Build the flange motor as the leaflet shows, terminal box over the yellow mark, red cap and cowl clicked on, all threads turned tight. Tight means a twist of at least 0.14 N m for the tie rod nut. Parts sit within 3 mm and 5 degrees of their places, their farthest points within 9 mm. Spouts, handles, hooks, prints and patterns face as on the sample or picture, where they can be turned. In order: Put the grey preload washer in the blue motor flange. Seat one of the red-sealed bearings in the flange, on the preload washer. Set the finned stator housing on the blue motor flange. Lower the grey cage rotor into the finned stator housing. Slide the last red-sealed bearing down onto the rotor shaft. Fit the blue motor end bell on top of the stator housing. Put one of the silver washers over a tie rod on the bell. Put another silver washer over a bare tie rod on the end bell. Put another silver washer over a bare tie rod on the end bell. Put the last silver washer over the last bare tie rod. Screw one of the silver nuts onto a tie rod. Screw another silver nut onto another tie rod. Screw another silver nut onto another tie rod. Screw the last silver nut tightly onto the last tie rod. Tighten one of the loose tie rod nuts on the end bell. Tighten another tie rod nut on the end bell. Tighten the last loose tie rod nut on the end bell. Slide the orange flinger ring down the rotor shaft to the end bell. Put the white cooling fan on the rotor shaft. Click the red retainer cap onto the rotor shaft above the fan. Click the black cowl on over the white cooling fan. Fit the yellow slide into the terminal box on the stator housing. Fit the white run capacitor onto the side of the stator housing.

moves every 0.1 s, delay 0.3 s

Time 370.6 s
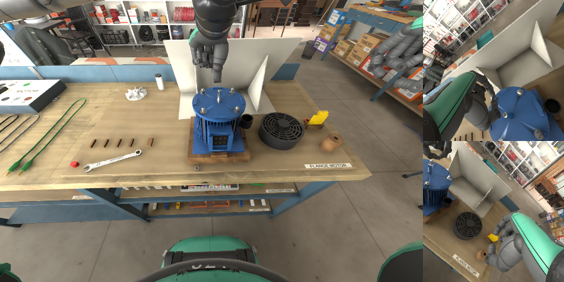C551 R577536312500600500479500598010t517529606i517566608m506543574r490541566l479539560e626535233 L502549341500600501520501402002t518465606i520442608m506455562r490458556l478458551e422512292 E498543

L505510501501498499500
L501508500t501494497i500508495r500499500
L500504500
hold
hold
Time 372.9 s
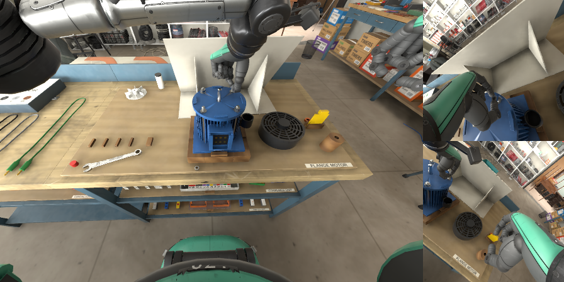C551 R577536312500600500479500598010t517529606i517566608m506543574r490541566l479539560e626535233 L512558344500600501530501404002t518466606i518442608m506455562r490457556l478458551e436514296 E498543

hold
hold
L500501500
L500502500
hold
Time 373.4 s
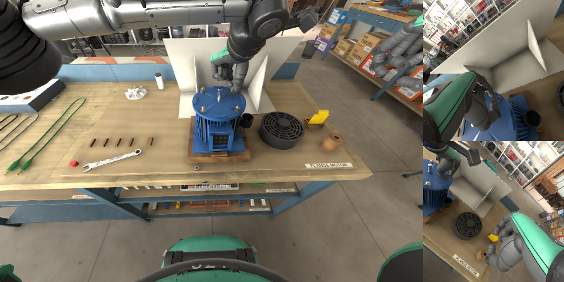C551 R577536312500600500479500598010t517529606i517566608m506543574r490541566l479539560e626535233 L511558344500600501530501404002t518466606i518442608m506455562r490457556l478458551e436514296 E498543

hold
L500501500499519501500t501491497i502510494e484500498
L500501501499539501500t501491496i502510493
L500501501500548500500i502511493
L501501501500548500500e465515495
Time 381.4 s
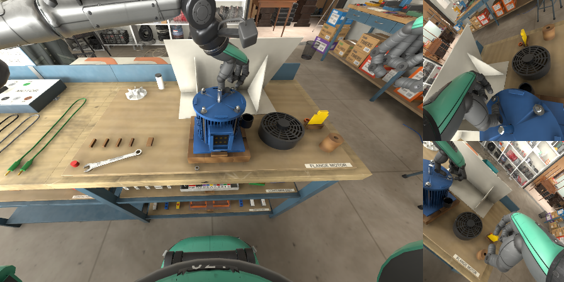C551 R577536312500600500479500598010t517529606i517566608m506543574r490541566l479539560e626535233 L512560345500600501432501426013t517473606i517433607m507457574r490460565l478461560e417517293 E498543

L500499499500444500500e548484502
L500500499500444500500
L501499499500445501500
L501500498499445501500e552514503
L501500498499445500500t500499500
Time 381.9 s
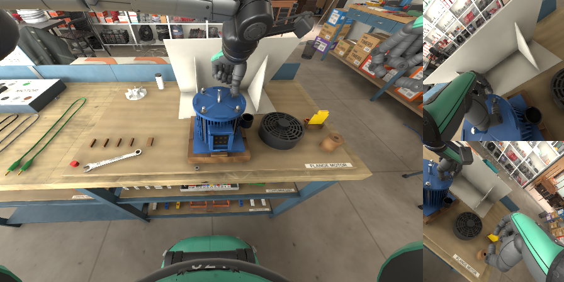C551 R577536312500600500479500598010t517529606i517566608m506543574r490541566l479539560e626535233 L512559345501600501523501403013t517473606i517433607m507457574r490460566l478461560e433505293 E498543

L501501498499445500500t500497499i500503499l501500499
L502500498499453500500t500499500i500501500l501500500e549510490
L502500497499474500500t500497499i500503499
L500498498500492500500t500492497i501508497m500500498r500500498l500499498
L499501499t500501500i500500501m500500501r500500501l500499500
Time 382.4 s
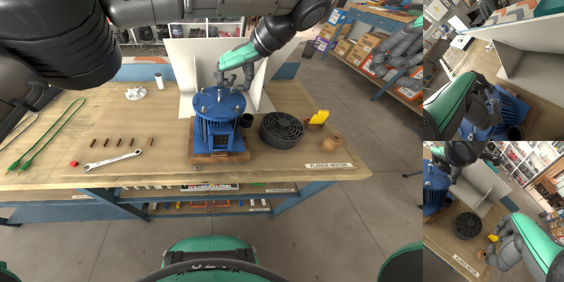C551 R577536312500600500479500598010t517529606i517566608m506543574r490541566l479539560e626535233 L512559344500600501594500466011t518471606i517434607m507457574r490460566l479461559e460510293 E498543

Lt500502501r500500501l500500501
Li499496502
Lt500501501i500499500
hold
L501499499500501500500
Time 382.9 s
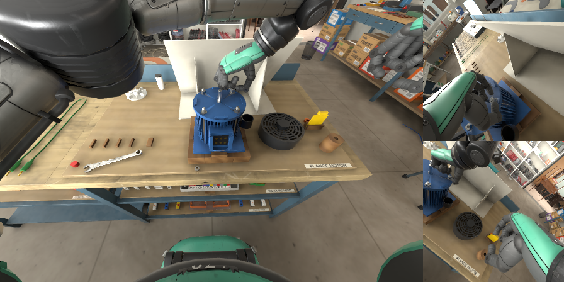C551 R577536312500600500479500598010t517529606i517566608m506543574r490541566l479539560e626535233 L513560344500600501598500479009t518470606i518435608m507457575r490460566l479461560e467512291 E498543

L501500499500503500500t500498500i500501500
L502500499500502500500t500495500i500505500
L501499500500498500500
L500499500500499500500i501505500
L500500500500503500500i500499500
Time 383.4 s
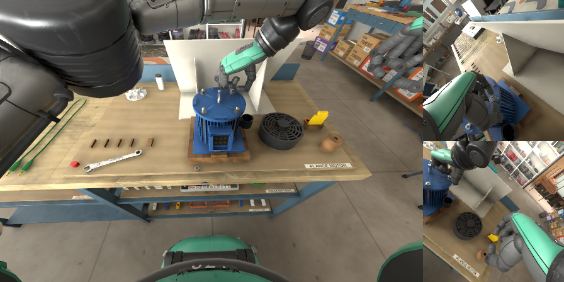C551 R577536312500600500479500598010t517529606i517566608m506543574r490541566l479539560e626535233 L513560344500600501597500477008t518470606i518436608m507457575r490460566l479461560e467512291 E498543

L499501500500520500500t500499500i500499500e479500508
L499500500500540500500t500498500
L498499500500551500500t500497500
L498498500500553500500t500501500
L498500500500554500500t501497497i501505497m500500499r500500499l500500499
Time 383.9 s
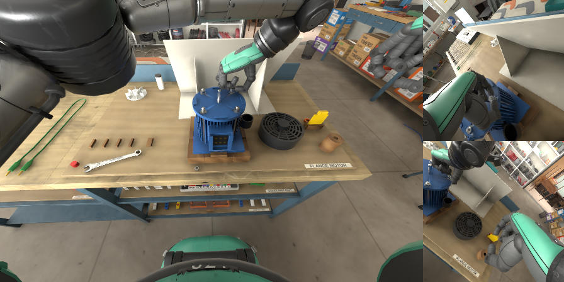C551 R577536312500600500479500598010t517529606i517566608m506543574r490541566l479539560e626535233 L513560344500600501592500460002t518465607i518438608m507457575r490460566l479461560e464511292 E498543

L498500501500554500500t501491494i502511495m500500497r500500497l500500497
L498500501500554500500t501485491i503514492l501500497e450505498
L498499502500554500500t500486492i502511494m500500497r500500497
L498499502500554499500t499486492i500511494m500500497r500500497l501499497
L497499503500553499500m500500497e465521497
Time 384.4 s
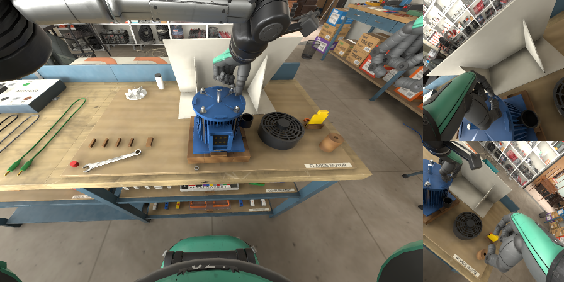C551 R577536312500600500479500598010t517529606i517566608m506543574r490541566l479539560e626535233 L513560344500600501518501402000t520464606i519442606m507457573r490460564l478461558e437509295 E498543

L497498503499552499500t499487492i501511494m500500497r500500497l500500498
L497498503499552499500m500500497r500499497l500500498
L497498505500551499500m500500497l500500498
L498498507500551499500t499486492i499509496m500500497r500499497l500499498
L499497507499552499500i498508496m500500497l500499498e525519510
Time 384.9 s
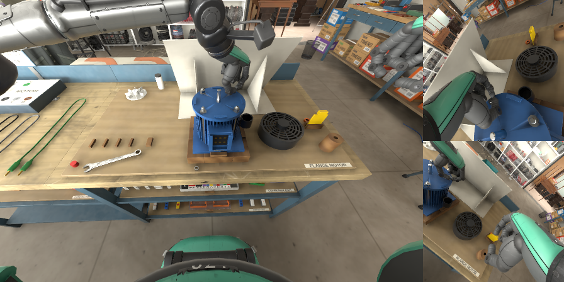C551 R577536312500600500479500598010t517529606i517566608m506543574r490541566l479539560e626535233 L514560344499600501429500430000t521460605i522448605m507457568r490460560l479460554e419517294 E498543

L499499508499553499500i499510495m500499498e536511510
L498501508499541499500t498491493i501508495m500499500l501500500e535503508
L498501508499522499500t495501499i499499499m500500505r500500503l501502502
L497501508t494512501i498489501m500501506r500501504l500501505
L497500508499498500500t493517503i498487502m500502506r500501508l500501504
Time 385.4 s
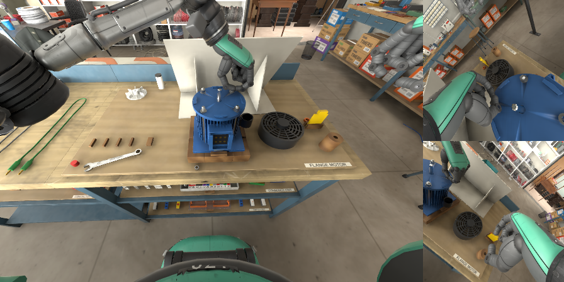C551 R577536312500600500479500598010t517529606i517566608m506543574r490541566l479539560e626535234 L514559344500600502402500521000t524456605i520447606m507456564r490459557l479459551e429528299 E498543

L498500507499482500500t492519504m500502504
L498502506499462500500t491517504m499499505l500500502
L499502503498451500500t493507500r500500502e465484489
L499500499499449499500t499499498l500500502
L499499497499450499500t501495498
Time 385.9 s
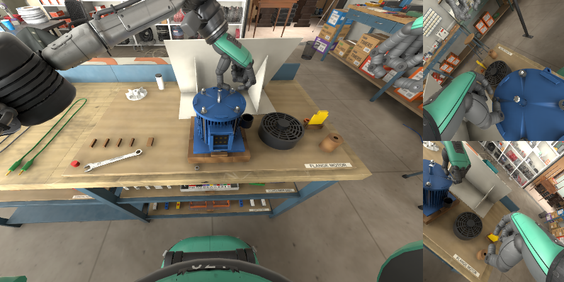C551 R577536312500600500479500598010t517529606i517566608m506543574r490541566l479539560e626535233 L513559345500600503401500510012t519473608i517434607m507458572r490460565l479461556e429528298 E498543

L499500497500450499500l500500502
L499501499500449500500t501498500e507470494
L500500500500447500500
L500499500500445499500l501500500e531474500
L501499499500445499500
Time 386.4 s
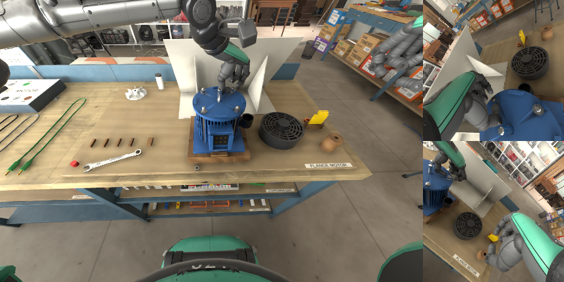C551 R577536312500600500479500598010t517529606i517566608m506543574r490541566l479539560e626535233 L513560345500600501431501428013t517473606i517433607m506456574r490460566l478461559e417517293 E498543

L500499498500445500500e547484502
L500500498499444501500
L501500499499444501500
L502500499500445500500e553517505
L502500499500445500500e552526504
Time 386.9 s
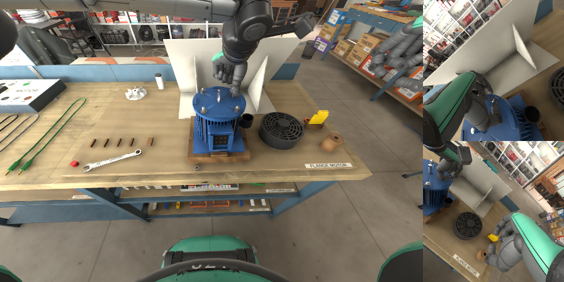C551 R577536312500600500479500598010t517529606i517566608m506543574r490541566l479539560e626535233 L513559345501600501521501402013t517473606i517433607m506456574r490460566l479461559e433505293 E498543

L501501498498445500500t501495498i501504498m500500499r500499499l500500499e555521497
L501501497498452500500t500499500i500501500m501500500r500499500l500501500e552505488
L501500498500472501500t501494498i501505498m500500498r500500499l500500499
L500498499501490500500t500502501i500499501m500500499
Lt500499500i500502500m499500500l500499500
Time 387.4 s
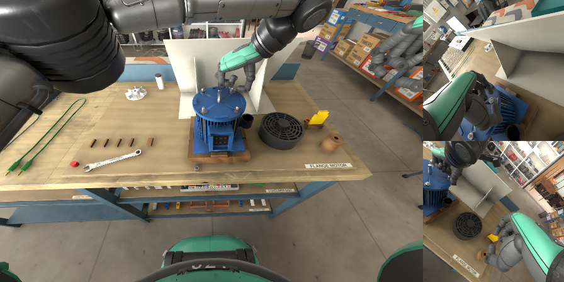C551 R577536312500600500479500598010t517529606i517566608m506543574r490541566l479539560e626535233 L513560344501600501593500464009t518470605i518435607m506456574r490460566l479461559e460512293 E498543

Lt499502501i499499501m500500502r500500501l500500501
L500500500499500500500t500498501i500503501
L500500501499498500500t500496501i500504501e505499498
L500500501500498500500t500496500e506497498
L499499501500500500500t500497500i501505500e500498499
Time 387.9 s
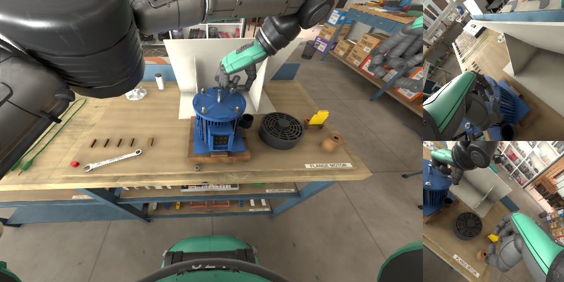C551 R577536312500600500479500598010t517529606i517566608m506543574r490541566l479539560e626535233 L513560344501600502598500480008t517470606i518436607m506457574r490460566l479461559e468512291 E498543

L499499500500509500500t500498500i501505500e490501505
L499500500500528500500t500498500i500501500e470498510
L499501500500545500500t500501499i500502498
L498500500500553500500t500495496i501507495m500500498r500500498l500500499e448492509
L498500499500554500500t501489494i503512493m500500497r500500497l500500497
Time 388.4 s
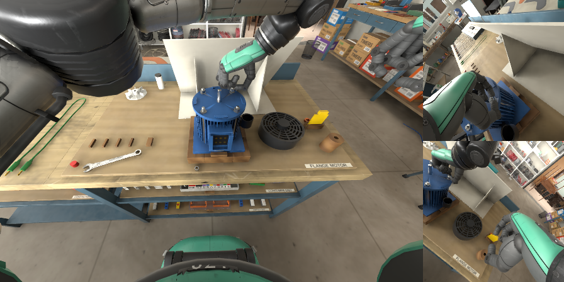C551 R577536312500600500479500598010t517529606i517566608m506543574r490541566l479539560e626535233 L513559344500600501596500472001t518466607i519441609m506457575r490460566l479461559e467511291 E498543

L498499500500554500500t501486492i503514492m500500497l501500497
L497499500500554500500t500486492m500500497r500500497
L496499500500554500500t500485491i500512493m500500497r500500497l501499498
L495499500500554500500m500500497l500500498
L495499500500554500500t498486492m500500497r499500497l500500498
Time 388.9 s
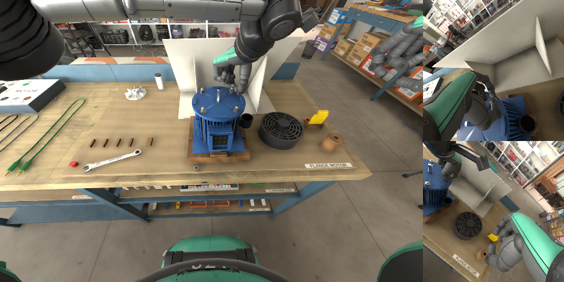C551 R577536312500600500479500598010t517529606i517566608m506543574r490541566l479539560e625535233 L513560345500600500524500403000t520465606i519445607m506456571r491460563l479461556e436509294 E498543

L496500501500554499500t497489494i503515491m500500497l500500498e466520496
L496500501500553499500t496492496m500500497r500499497l500499498
L495500502500552499500m500500497l500499498
L495500503500551500500t497491495i503515491r500499498l500499498
L495500504500551499500m500499498r500499498
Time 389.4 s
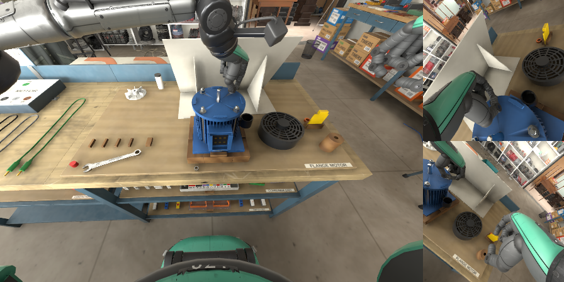C551 R577536312500600500479500598010t517529606i517566608m506543574r490541566l479539560e626535233 L513559345499600501433500426000t523457603i519447607m506456566r490460559l479460553e418519294 E498543

L495500505500552499500t496490494i503515491l500499499
L495501505499551499500t497491494e535512509
L495501506499535499500t496497497i502508494m500500502r500500501l500500501
L495501506500516499500t494509501i500496499m500500504r500501506l501501503
L494501506500502500500t493517503i498487501m500501509r500501505l501502507
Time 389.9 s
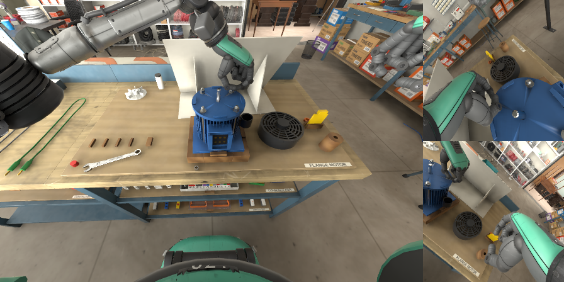C551 R577536312500600500479500598010t517529606i517566608m506543574r490541566l479539560e626535234 L514559344500600502400500501000t525455604i519448607m506455563r490459556l478459551e423529297 E498543

L494500506499493500500t493521505i498487502r500501508
L494500507499475500500t492523506m500500505l500501504
L496502506499457500500t490517503m500500502r499500503
L499501501499449499500t495503499m500500502l500500502e466482489
L500499497500448499500t499496499l500500501
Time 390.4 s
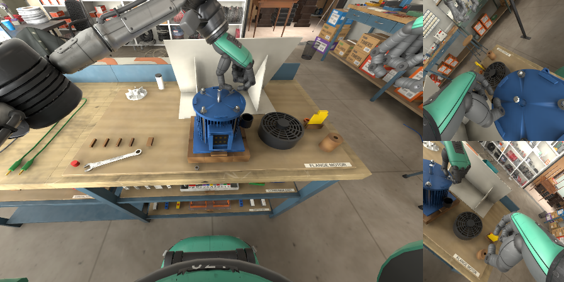C551 R577536312500600500479500598010t517529606i517566608m506543574r490541566l479539560e626535234 L513559346500600502400500508012t521473607i517435608m506456572r491460565l479461558e427530298 E498543

L500499496500448499500t501494499
L500500498500448499500
L500500500500447499500
L500500500500446500500e526474500
L500500500500445500500
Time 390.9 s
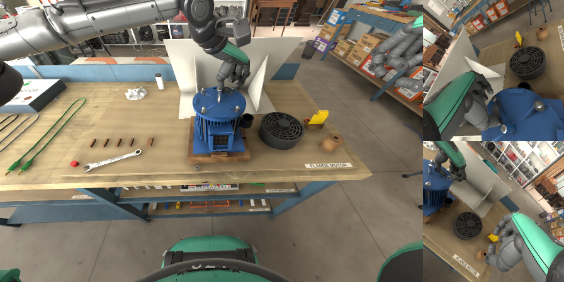C551 R577536312500600500479500598010t517529606i517566608m506543574r490541566l479539560e626535234 L512559345500600501427501432013t517474607i517434608m506457574r490460566l478461559e417521294 E498543

L501499499500445500500
L501499499500445500500e549489503
L501500499499446500500
L501500499499446500500
L501500498499445501500t500501500i500502500e556508498
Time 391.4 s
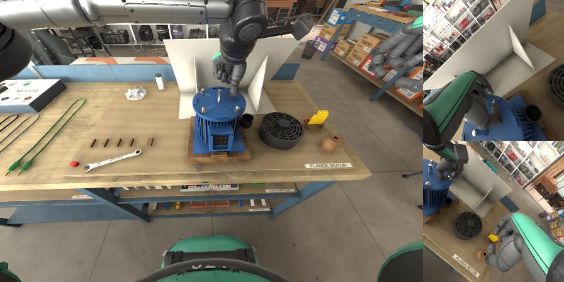C551 R577536312500600500479500598010t517529606i517566608m506543574r490541566l479539560e626535233 L512560345501600502515501401012t517473607i517434608m506457574r490460566l478461559e431510294 E498543

L501500498499445501500t500501499i500502499
Re500501500 L502501498499447500500t500496498i501506497m500500498r500500499l500500499e556506488
L501501498499462500500t500497500i500504500m500500501r501500500l501500500e541499486
L501497499500481500500t500496501i500504501m500500501
L500499499500495500500t500497501i500504501r500500501l500500501
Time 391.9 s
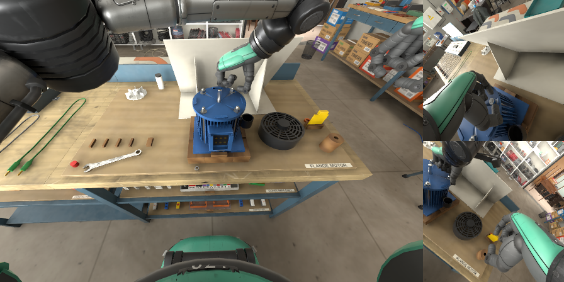C551 R577536312500600500479500598010t517529606i517566608m506543574r490541566l479539560e626535233 L513560345500600501591500458012t517473606i518435608m506457574r490460566l478461559e458512294 E498543

L499500500500504500500t500497500i500505500
L499501499499521500500t500497500i500500499e476499508
L499500500500540500500t500497500
L499500500500551500500t500497500e447493510
L498499500500554500500t500499499
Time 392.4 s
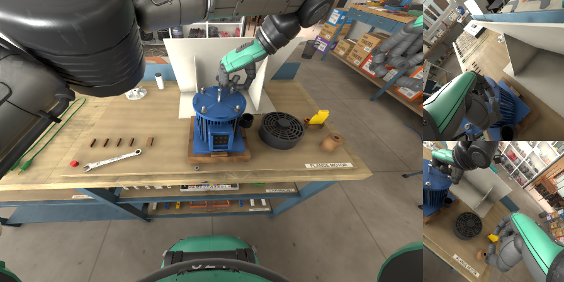C551 R577536312500600500479500598010t517529606i517566608m506543574r490541566l479539560e626535233 L513559344500600501597500477003t517467607i518441609m506457574r490460566l478461560e468511290 E498543

L498500500500554500500t500496497i501505498m500500498r500500498l501500499
L498499501500554500500t501490494i502510495m500500497r500500497l501500497
L498499501500554500500t501485491i503513493m500500497r500500497
L497499501500554500500m500500497r500500497l501500497
L497498502500554500500t500485492i500511494m500500497r500500497
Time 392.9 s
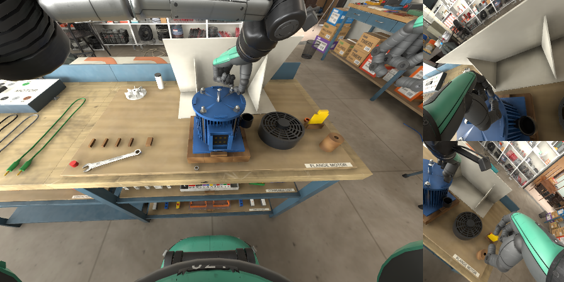C551 R577536312500600500479500598010t517529606i517566608m506543574r490541566l479539560e626535233 L513560344500600501540501408001t519466606i519442606m506457573r490460565l479461559e443509295 E498543

L497498503500554499500t500485492i497509496m500500497r500500497l500500498e464519496
L497498504499553499500t500485491i497510494m500500497r500500497l500500498
L495498505500551499500i501512493m500500497l500500498
L495498505500551499500t499485490i503514492m500500497r500499497l500499498
L496498505500551499500
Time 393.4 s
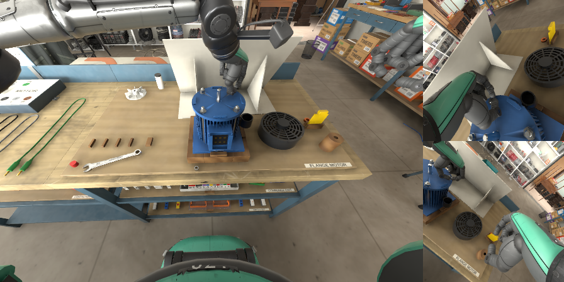C551 R577536312500600500479500598010t517529606i517566608m506543574r490541566l479539560e625535233 L513560344499600501438500421000t521462606i519445607m507456568r490460560l479461555e419518294 E498543

L496498506499552500500t497488492m500499497l500499498
L496499506499553500500t497491494i503515491e533513509
L496499506499541499500t496494495i502511493m500499500r500499500
L495499505499522499500t494504500i500501498m500502503r500500502l500501502
Lt491515503i498490500m500501509r500500505l501502506
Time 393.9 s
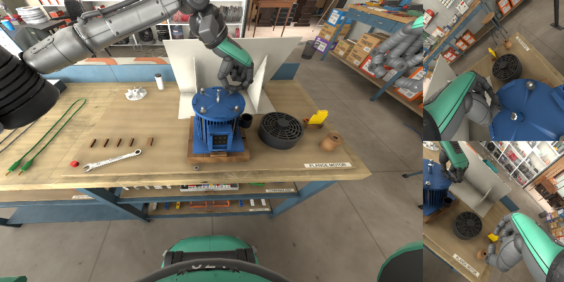C551 R577536312500600500479500598010t517529606i517566608m506543574r490541566l479539560e626535234 L514560345499600502400499494000t525455604i519446607m507456564r490460557l478459552e422529297 E498543

L495500505499499499500t493519503i498487501m500500509l500501505
L496500506499483499500t492521504m500499507r500500503
L498503504498463500500t491515502i499495501m500500502r500500502l500500502
L499501501499450500500t496504500m500500501r500500502e465485490
L499499498500448500500t499497499r500500502l501500502
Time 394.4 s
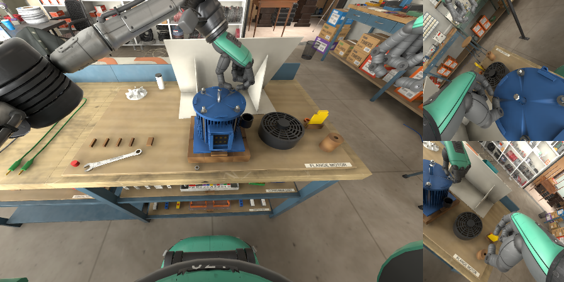C551 R577536312500600500479500598010t517529606i517566608m506543574r490541566l479539560e626535233 L513559345500600502401500514011t520472606i518435607m507456573r490459562l478461557e429530298 E498543

L499499497500448499500r500500502
L500500498500448499500t501497500
L500500499500448499500
L500500500500447500500e521473500
L500500499500446500500
